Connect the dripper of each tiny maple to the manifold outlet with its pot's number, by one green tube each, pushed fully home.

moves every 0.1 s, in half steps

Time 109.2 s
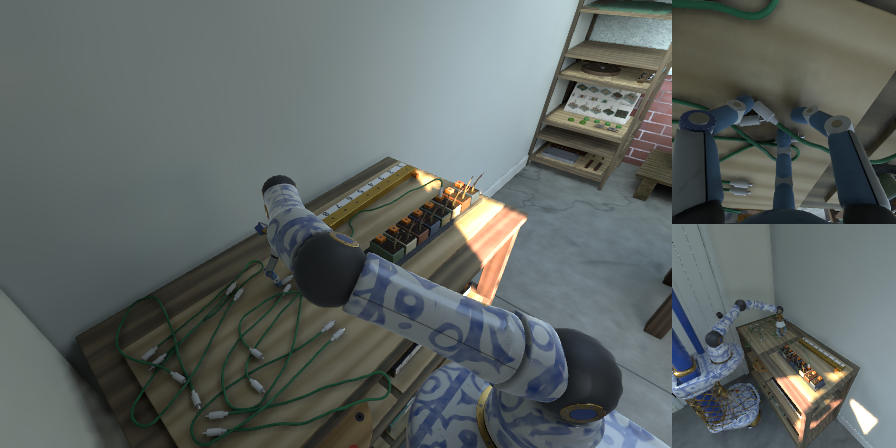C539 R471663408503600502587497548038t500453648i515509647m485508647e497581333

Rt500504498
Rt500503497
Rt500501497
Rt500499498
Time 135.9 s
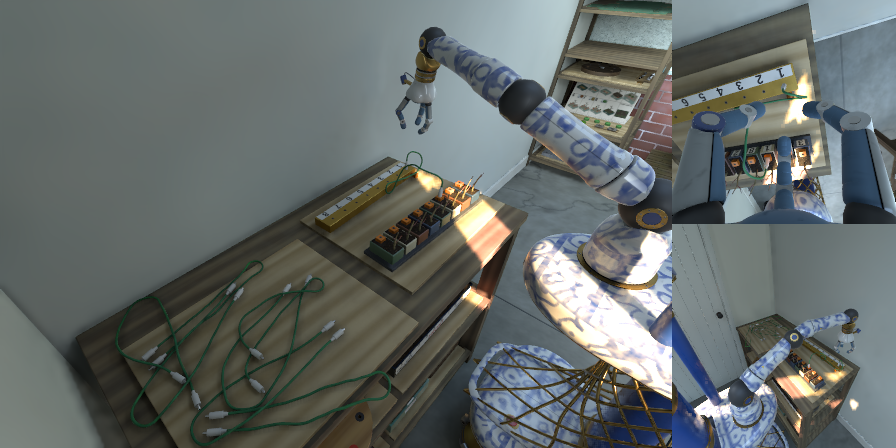C539 R560619528492599508600508502049t500467647i528516646m472516646e603573452

hold
hold
hold
B500501500
B500505500
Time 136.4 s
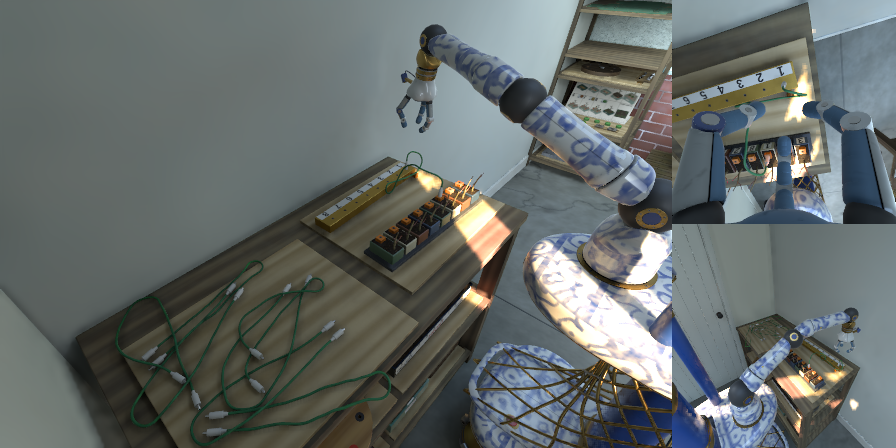C539 R560618527492599508600508502049t500467647i528516646m472516646e604573452

B500510500
B500516500
B500521500
B500527500
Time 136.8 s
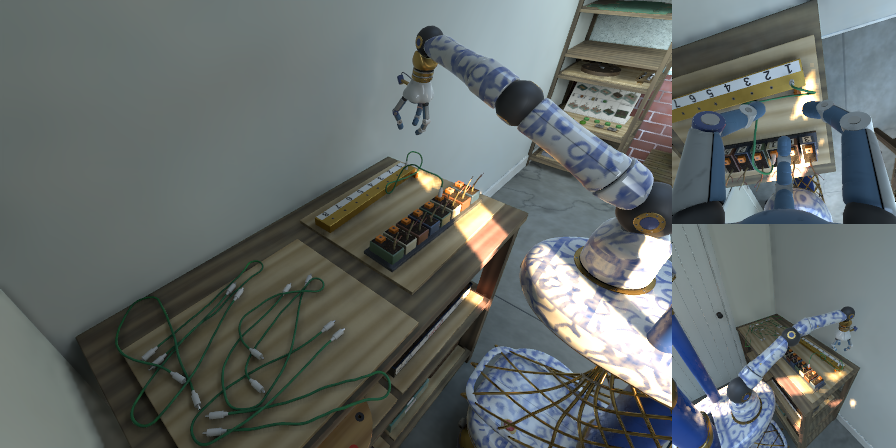C539 R556618523492599508600508502049t500467647i528516646m472516646e599573448

B500531500
B500536500
B500540500
B500544500
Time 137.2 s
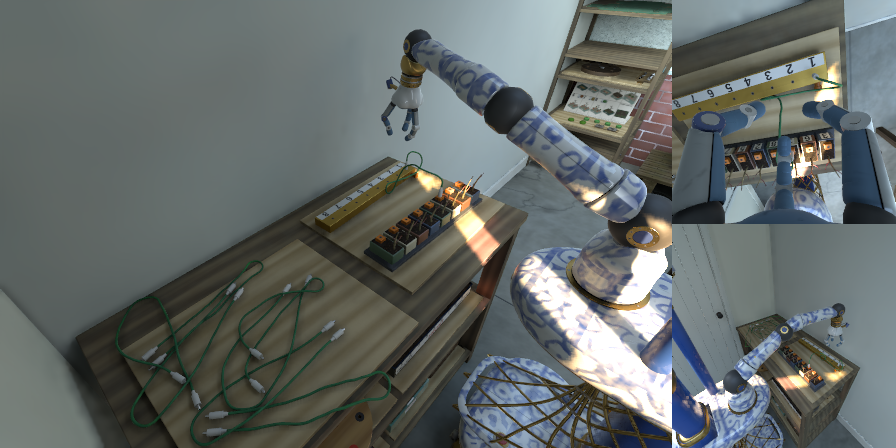C539 R546618512492599508600508502049t500467647i528516646m472516646e589573437

B500548500
B500551500
B500554500
B500556500
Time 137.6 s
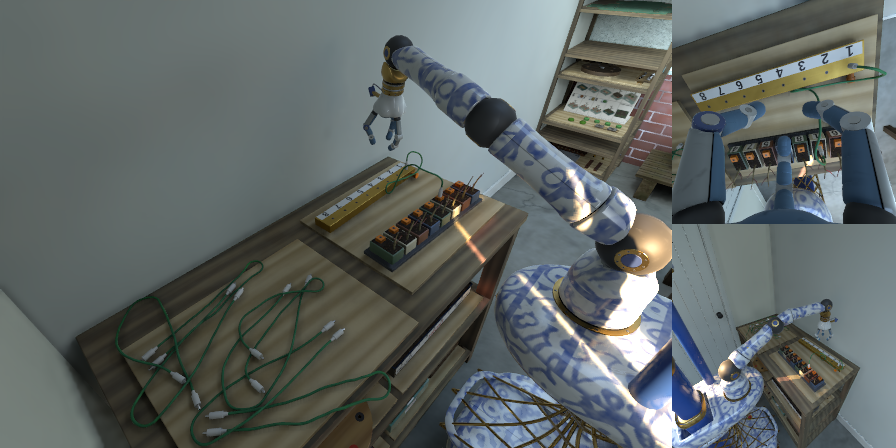C539 R531618497492599508600508502049t500467647i528516646m472516646e574573422

B500558500
B501558499
B501559499
B500560500
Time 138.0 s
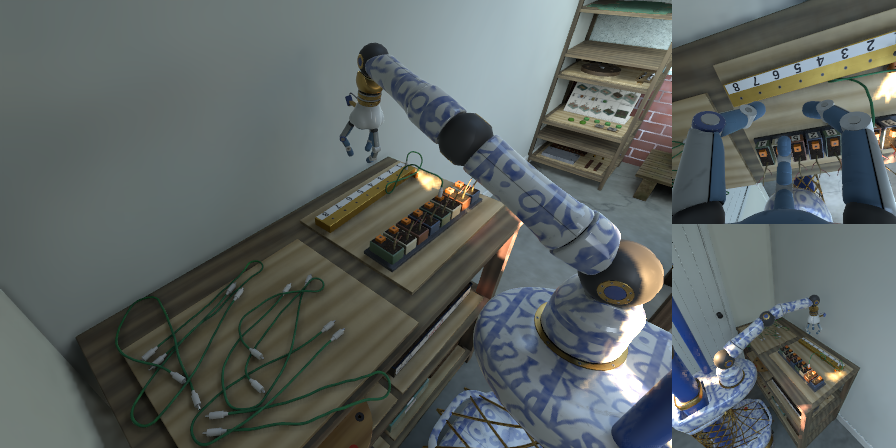C539 R516618481492599508600508502049t500467647i528516646m472516646e557573404

B500560500
R500498500 B500559500
B500557500
B500555500
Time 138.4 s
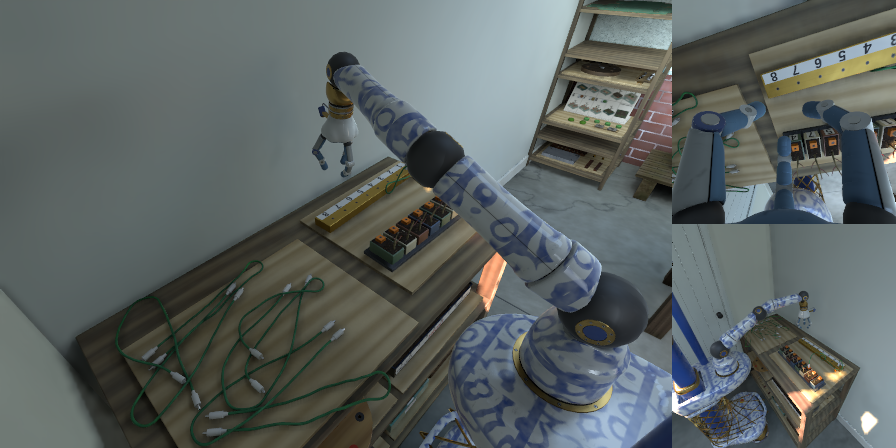C539 R496618461492599508600508502049t500467647i528516646m472516646e540573387

B500553500
B500551500
B500547500
B500543500
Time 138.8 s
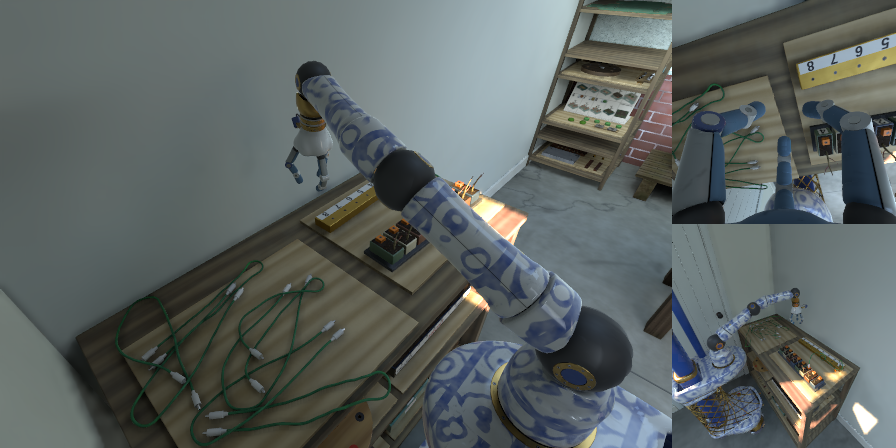C539 R481618446492599508600508502049t500467647i528516646m472516646e524573371

B500539500
B500535500
B500530500
B500526500
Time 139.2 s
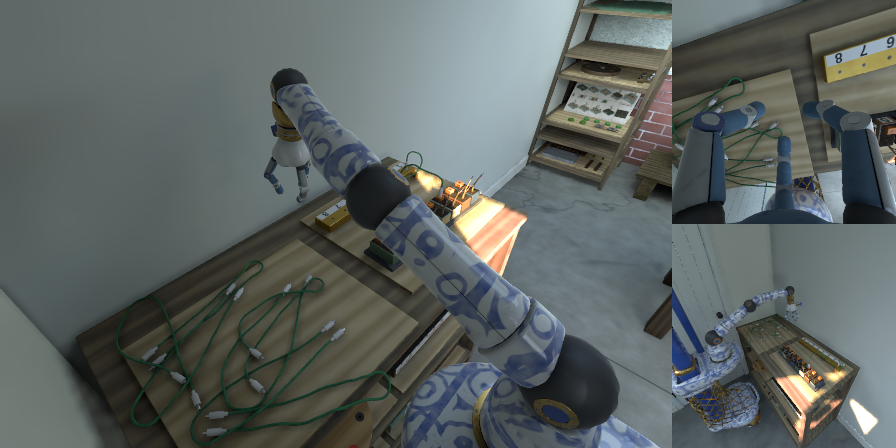C539 R471618436492599508600508502049t500467647i528516646m472516646e514573360

B500520500
B500515500
B500509500
hold
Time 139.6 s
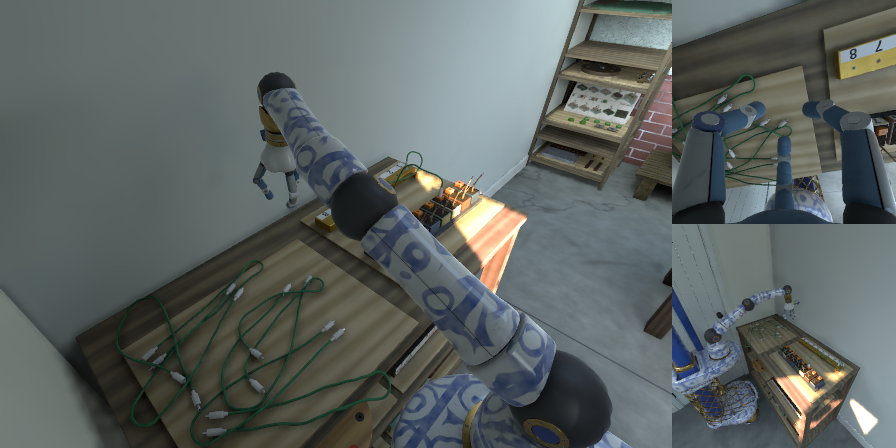C539 R466618430492599508600508502049t500467647i528516646m472516646e509573355

hold
hold
R499500484502488500500
R495498466502474498500
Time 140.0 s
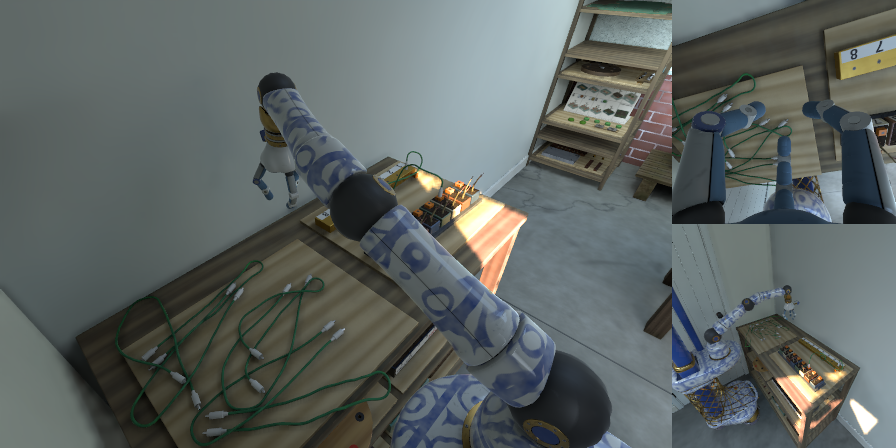C539 R466618429492599508600508505049t500467647i528516646m472516646e508572353

R493498444502458496500
R494500432504446496500
R493500420506436496500
R493498412505432494500
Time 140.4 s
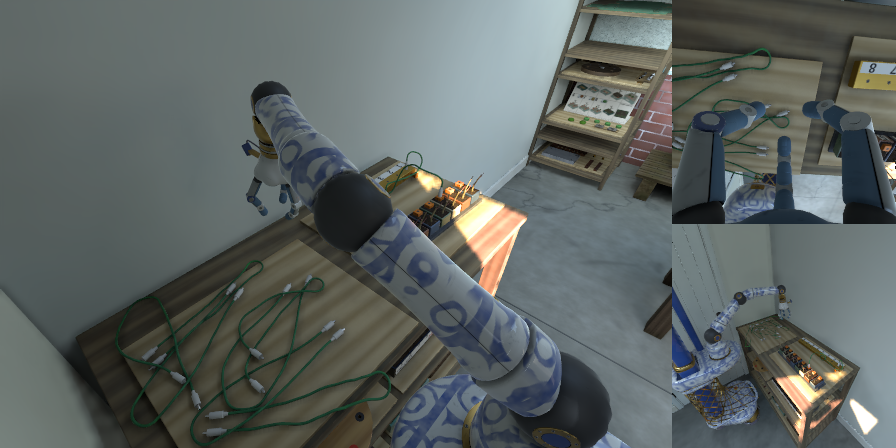C539 R464618416491599508591505541049t500467647i528516646m472517646e505561337

R491500412505432492500
R491500414505430494500e508460425
R491500414503430494500
R491502414503432494500
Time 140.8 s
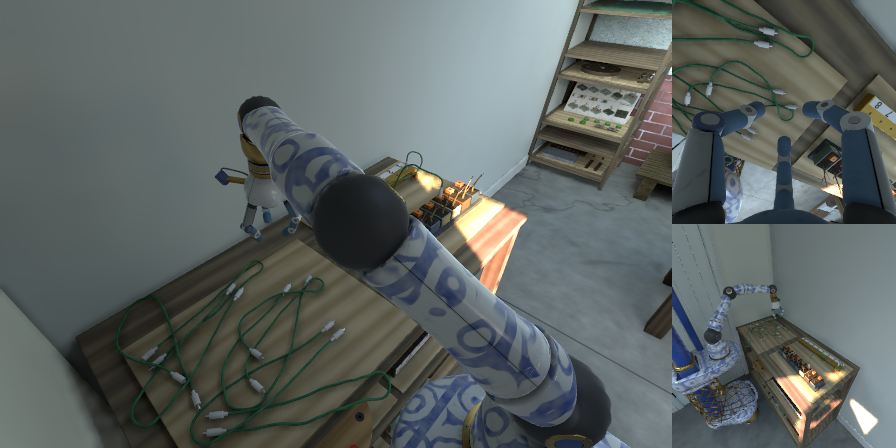C539 R462618397491599508559499580049t500467647i528516646m472517646e507552321

R491512414503432494500
R493522416505432494500
R491534418505434494500
R491544420503436494500
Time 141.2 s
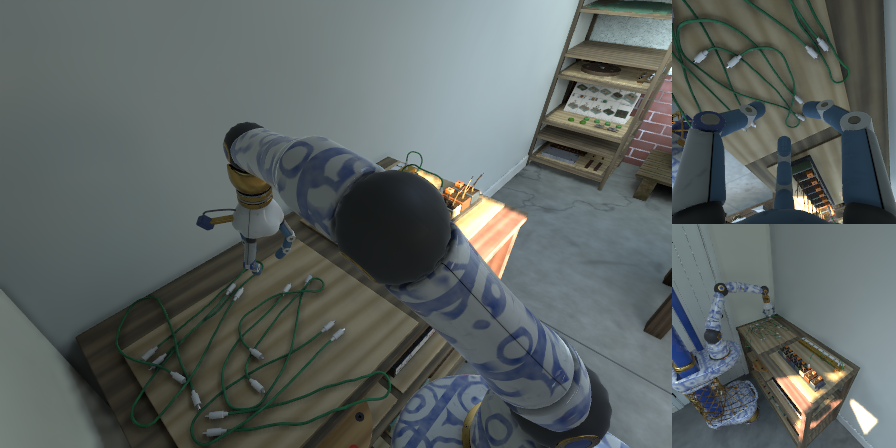C539 R460622379492599508513493599049t500467647i528516646m472517646e513545310

R491556422504440496500
R492564426504442496500
R492570428504442496500e502498474
R492572430504444496500
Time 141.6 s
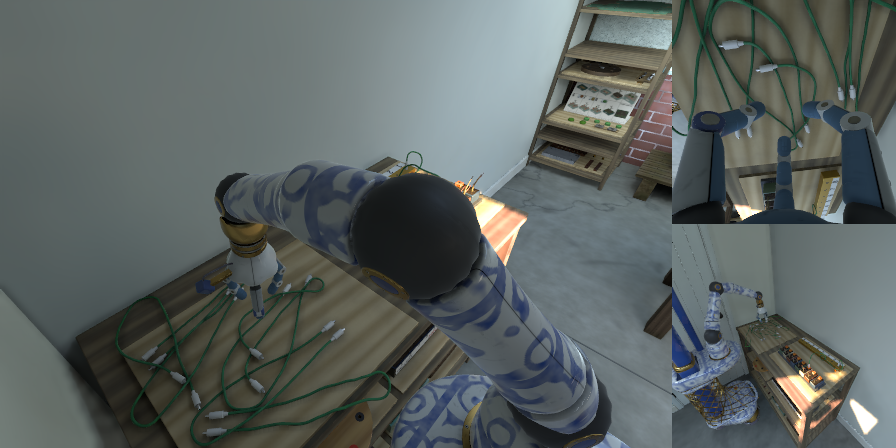C539 R458636363492599507470491595049t500467647i528516646m472517646e515542304

R492572430504444496500
R492570430504444496500
R493566436504450496500
R495558444502456498500
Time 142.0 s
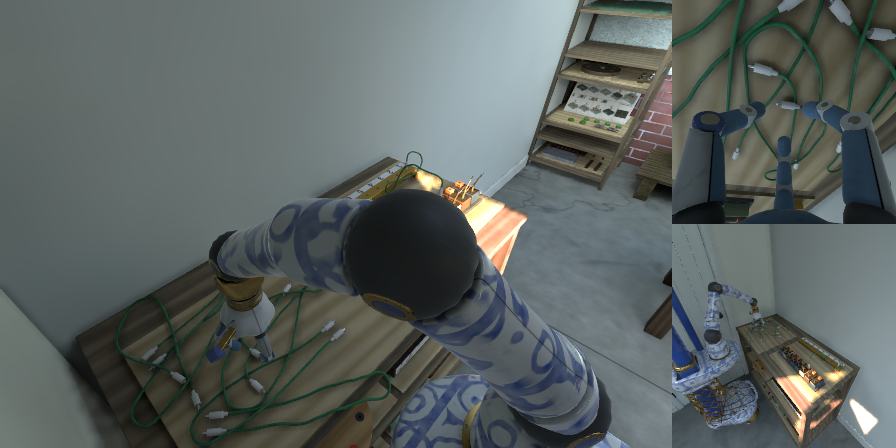C539 R457651349492599507435489575049t500467647i528516646m472517646e514544300

R497542460502468498500
R498524476500480500500
R499512486500490500500
hold
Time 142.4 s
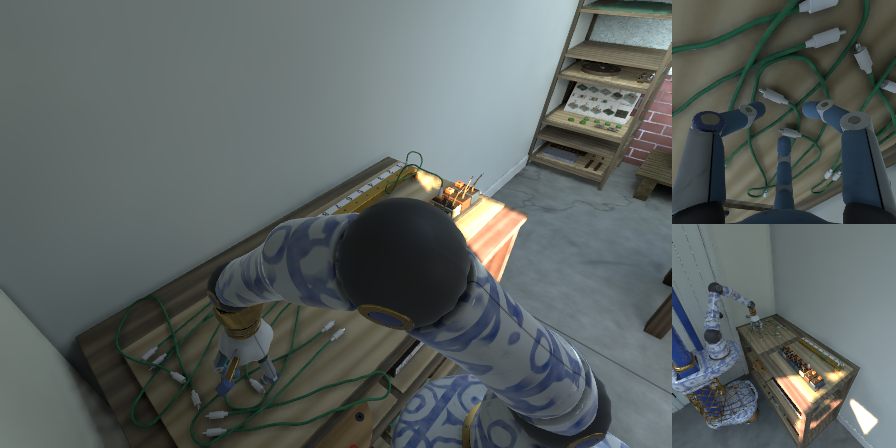C539 R456657343492599507423489563049t500467647i528516646m472517646e513545300

hold
hold
hold
Rt500492500i497498501m503498501
hold
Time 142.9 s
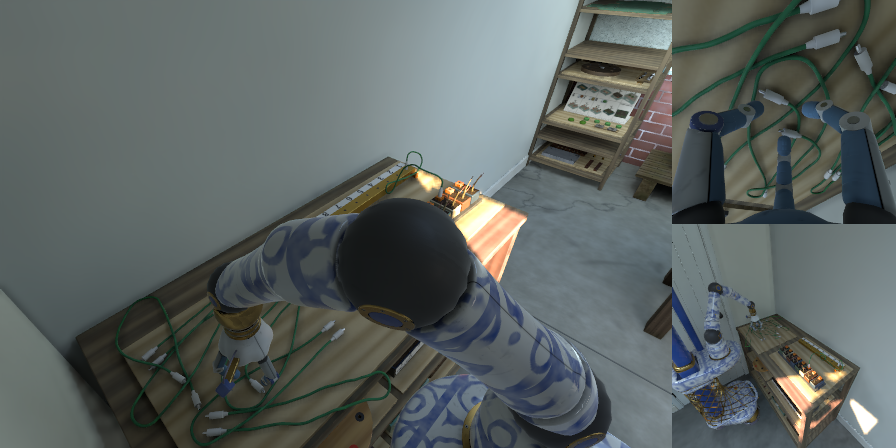C539 R456657343492599507423489562049t500466647i528516647m473516647e513545299

Rt500492500
Rt500492500i497498501m503498501
Ri497498501m503498501
Ri497498501m503498501
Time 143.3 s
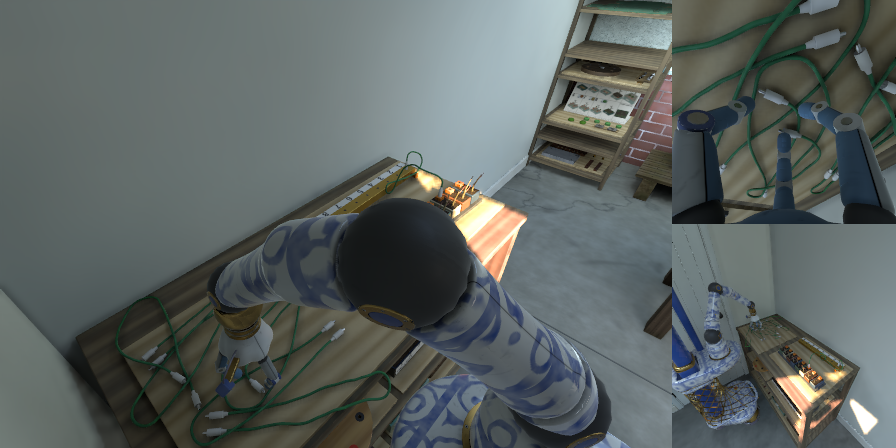C539 R456657343492599507423489563050t500454647i524513648m477514648e513545299

Ri496498500m504498500
Rt500499500i495498500m504497500
Ri495497499m505497499
Ri495497499m505497499
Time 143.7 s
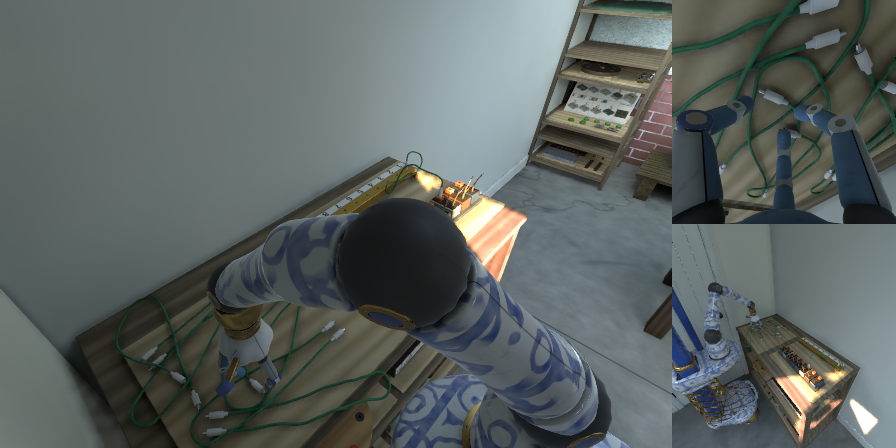C539 R456657343492599507423489563043t500453647i519511648m481511648e513545299

Ri495497499m505497499
Ri495497499m505497499
Rm503498499
hold
hold
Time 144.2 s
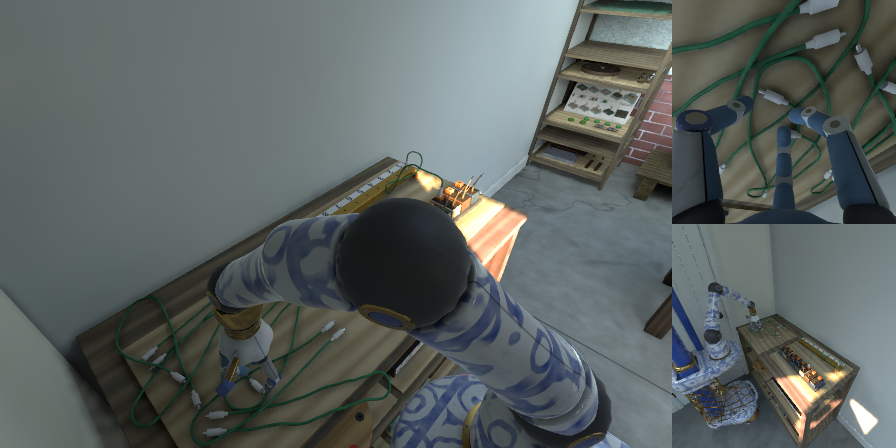C539 R456657343492599507423489563035t500453647i513507647m487508647e513545299

hold
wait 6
R492506501498500496500
R484512499494502495500
R482516500493502493500
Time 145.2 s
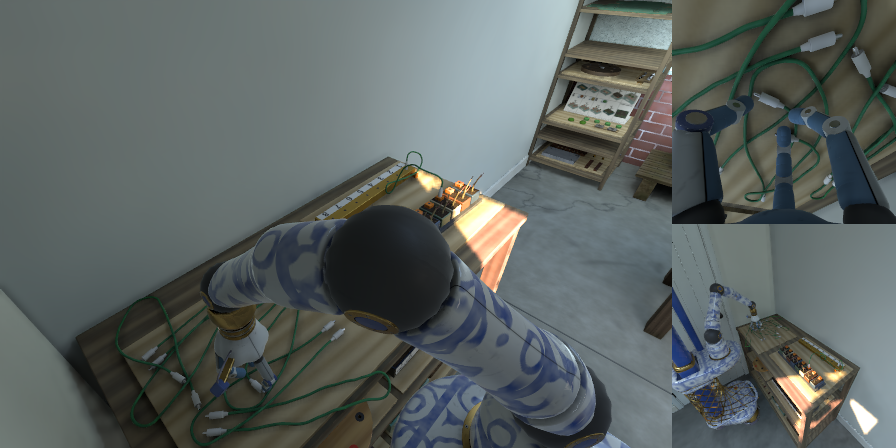C539 R454659342495600504423493563035t500453647i513507647m487508647e510547300

R486514501493502493500
R492512501
R496510502
R500506500
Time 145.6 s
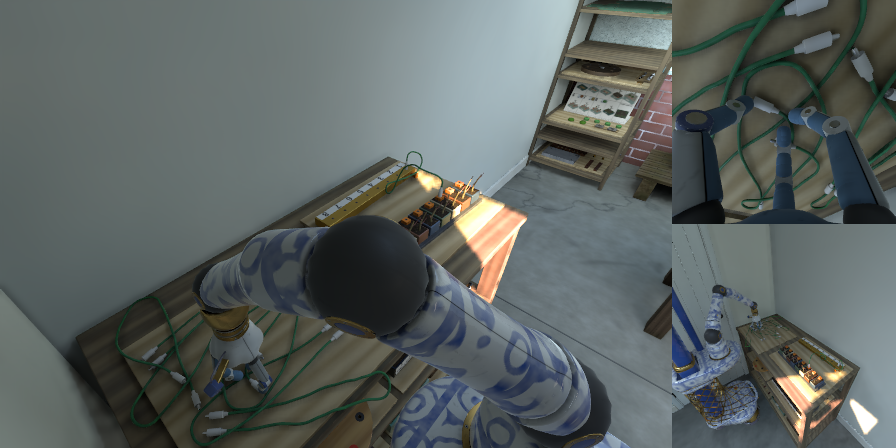C539 R452662343497600502423497564035t500453647i513507647m487508647e506550302

R502504498
R504506498
R504506498
hold
